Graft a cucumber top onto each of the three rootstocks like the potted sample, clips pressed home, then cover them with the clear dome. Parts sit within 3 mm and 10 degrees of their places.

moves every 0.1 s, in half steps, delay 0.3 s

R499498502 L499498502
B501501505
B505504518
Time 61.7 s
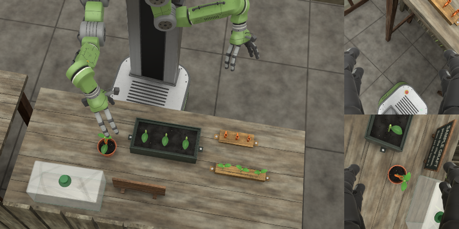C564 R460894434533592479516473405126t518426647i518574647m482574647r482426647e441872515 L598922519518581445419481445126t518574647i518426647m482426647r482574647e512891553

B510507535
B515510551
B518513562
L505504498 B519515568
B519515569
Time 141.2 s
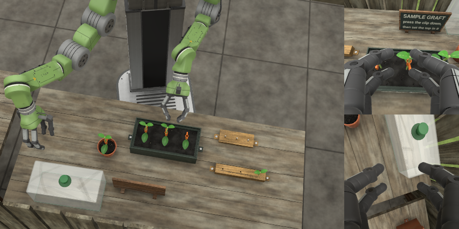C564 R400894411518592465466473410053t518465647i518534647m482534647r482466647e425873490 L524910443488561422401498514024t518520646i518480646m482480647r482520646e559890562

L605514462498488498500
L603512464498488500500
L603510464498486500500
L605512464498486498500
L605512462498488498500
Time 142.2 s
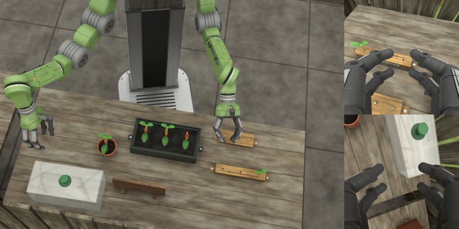C564 R400894411518592465466473410053t518465647i518534647m482534647r482466647e425873490 L579916423506559420400499492024t518520646i518480646m482480647r482520646e558893549

L600520460498484498500
L582536458498486498500
L558562456
L529572462
L508564473
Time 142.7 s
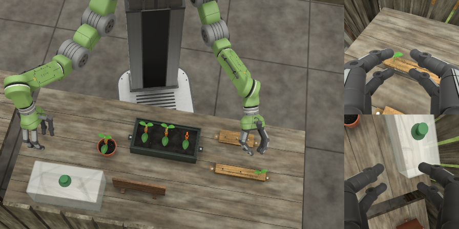C564 R400894411518592465466473410053t518465647i518534647m482534647r482466647e425873491 L606921412516558420402500480024t518520646i518480646m482480647r482520646e565892535

L497544484
hold
hold
L498500504
hold
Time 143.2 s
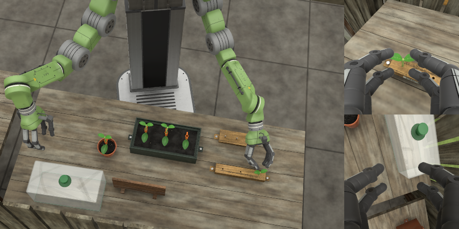C564 R401894411518592465466473410053t518465647i518534647m482534647r482466647e425873491 L611936404518558420402500478024t518520646i518480646m482480647r482520646e569893525

L502506494500502502500t500496500i500504500m500505500r500495500
L503514484500506502500
L504520476500508500500t500496500i500504500m500505500
L506520474t500496500i500504500m500505500r500495500
L506516476t500496500i500504500m500505500r500495500
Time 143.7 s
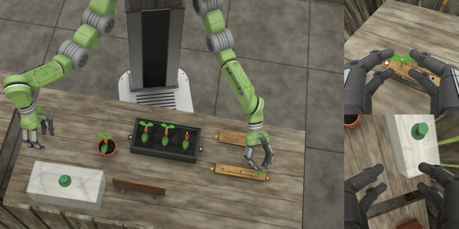C564 R400894411518592465466473410053t518465647i518534647m482534647r482466647e425873491 L611937403517558420402500479021t518518646i518481646m482482647r482518646e570893524

L503512484t500496500i500504500m500505500r500495500
L503506492t500496500i500504500m500505500r500495500
Lt500496500i500504500m500505500r500495500
Lt500496500i500504500m500505500r500495500
L500500502t500496501i500504501m500501500r500499500
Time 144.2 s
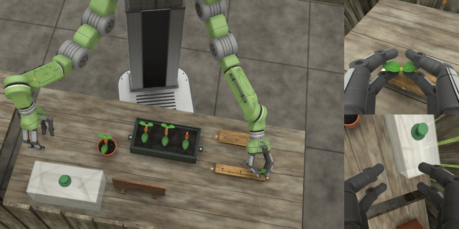C564 R401894411518592465466473410053t518465647i518534647m482534647r482466647e425873491 L612942397515558420402500482009t518512646i518487646m482489647r482511647e573892518

Lt500496500i500505500r500500499
Lt500496500i500505500r500500499
Lt500498498i500504497m500508497r500493497
L500498502t500498498i500504497r500492498
L500494502t500497498i500505497m500509497r500491498
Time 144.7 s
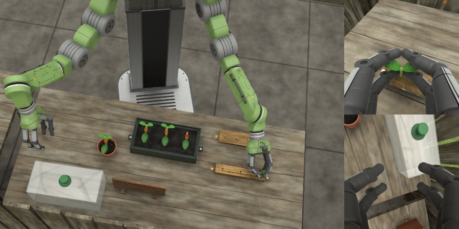C564 R401894411518592465466473410053t518465647i518534647m482534647r482466647e425873491 L612942396515557420402500482000t518506647i518492647m482490647r482510647e573892517

L502480502
L502460502
L502438502
L500422504
L498408504
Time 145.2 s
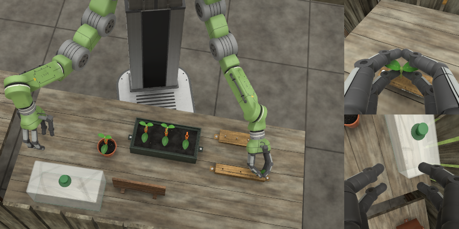C564 R401894411518592465466473410053t518465647i518534647m482534647r482466647e425873491 L612939396515558420402500482000t518506646i518493646m482491647r482508647e573891517

L494400504
L473404512500504500500
L448422524500506500500
L425454534500510500500
L408480541500514502500
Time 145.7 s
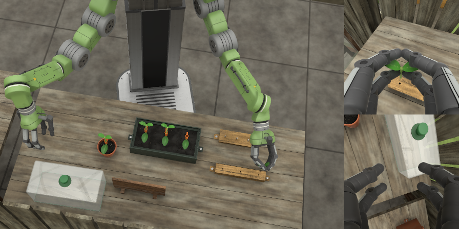C564 R401894411518592465466473410053t518465647i518534647m482534647r482466647e425873491 L611917397515557419402500482000t518506646i518493646m482491647r482508647e572887519

L402498542500514502500
L400502542500514500500
L400506542500514500500e472518548
L400506542500514502500e474516548
L402506542500514502500e478512546
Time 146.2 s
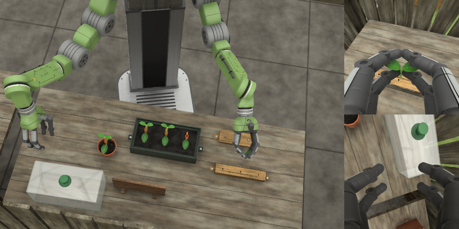C564 R400894411518592465466473410053t518465647i518534647m482534647r482466647e425873491 L589909406507557418400500492000t518506646i518493646m482491647r482508647e564888529

L402504542500516500500t500498499i500504499e482506545
L402504542500516500500e485506543
L402504542500514502500e489504537
L402504542500514502500i500504498e491504535
L404504540500514500500e494504530
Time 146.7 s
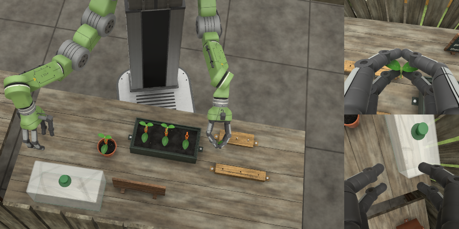C564 R400894411518592465466473410053t518465647i518534647m482534647r482466647e425873490 L562910416497557418400501504000t518506646i518493646m482491647r482508647e558891542

L423502534500512500500
L444502526500508502500
L469500516
L489500507
L500500502500502500500
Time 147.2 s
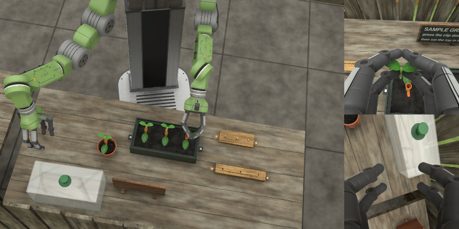C564 R400894411518592465466473410053t518465647i518534647m482534647r482466647e425873490 L540910425488557419401501514000t518506646i518493646m482491647r482508647e556892551

L504500502
hold
L502498502
hold
L502500504504500500500
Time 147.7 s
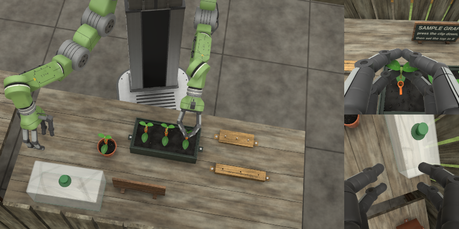C564 R400894411518592465466473410053t518465647i518534647m482534647r482466647e425873490 L536911427486557419401500516000t518506646i518493646m482491647r482508647e556892552

L503504510512500499500
L503506512516500499500
L503510508
L504516504
L504518504
L502516504
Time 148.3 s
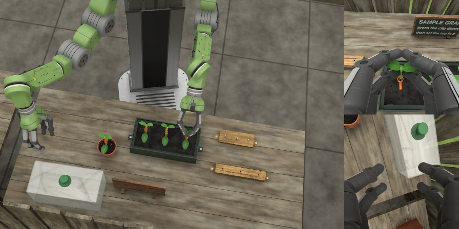C564 R400894411518592465466473410053t518465647i518534647m482534647r482466647e425873490 L536912428487564424401499517000t518506646i518493646m482491647r482508647e555891551

L502516504
L502512502
L502506502
Lt500498499
hold
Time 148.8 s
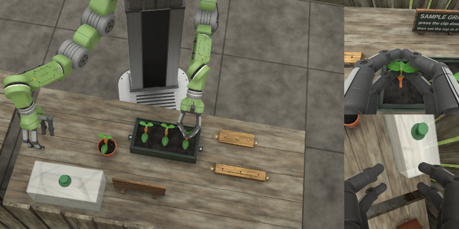C564 R400894411518592465466473410053t518465647i518534647m482534647r482466647e425873490 L536917429487564424401499517000t518506646i518493646m482491647r482508647e555892551

hold
L502498506
L503498508
hold
L502500504
hold
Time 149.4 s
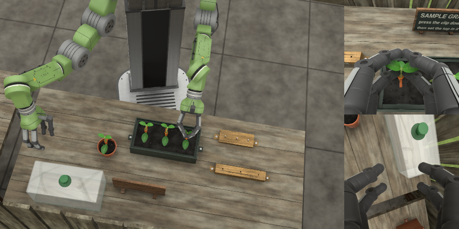C564 R400894411518592465466473410053t518465647i518534647m482534647r482466647e425873490 L536917429487564424401499516000t518506646i518493646m482491647r482508647e556892552

Li500503499
hold
L502498502500494500500
L502498502500486500500
L502500502500484500500
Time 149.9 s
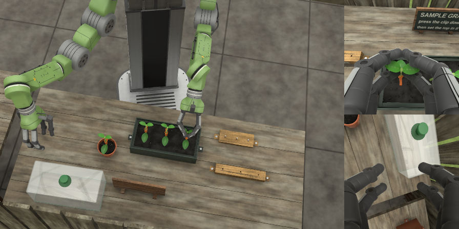C564 R400894411518592465466473410053t518465647i518534647m482534647r482466647e425873490 L536917430487564424401499517000t518506646i518493646m482491647r482508647e556892552

L502498502500484500500
L502498502500490500500
hold
hold
Lr500493497
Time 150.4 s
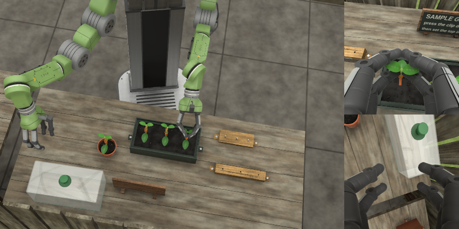C564 R400894411518592465466473410053t518465647i518534647m482534647r482466647e425873490 L536917430494564423400499506000t518506646i518493646m482491647r482508647e555892552

Lt500500499i500501499m500506498r500495498
Lt500504500i500497500m500501499r500500499
Lt500506500i500495500m500497499r500503499
Lt500505501i500495501r500504499
Lm500497499
Lt500500501
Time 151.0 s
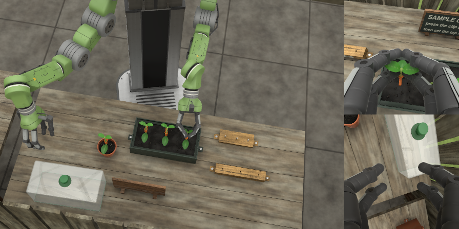C564 R400894411518592465466473410053t518465647i518534647m482534647r482466647e425873490 L536917429496564423400499505000t518508646i518493646m482491648r482508647e555892552

Lm500499500
hold
hold
R494508502499484518500 Lt500503500i500498500m500498500r500502500
R484516501497468538500 L502498504t500508500i500492500m500492500r500508500
